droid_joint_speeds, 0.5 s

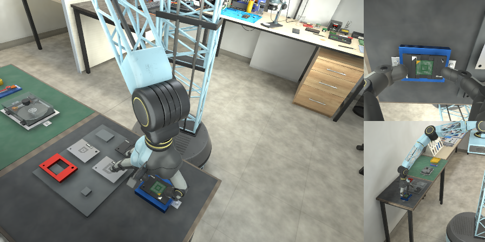R joints 8 103 51 64 96 -51 -23, 752 239 53, -3 -1 -100, -17 -99 1, 57, tips 0 -41 164, 30 122 159, 0 39 166, -30 123 159. Torso joints 929. Camera 1052 370 572, -73 -21 -65, -36 93 11

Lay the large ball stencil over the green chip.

[0.01, -0.02, 0.00, 0.03, 0.00, -0.01, 0.02, 0.63, 0.000, 0.000, 0.000, 0.000, 0.002, -0.001, 0.000, 0.000, 0.000, 0.000, 0.002, -0.002, 0.000]
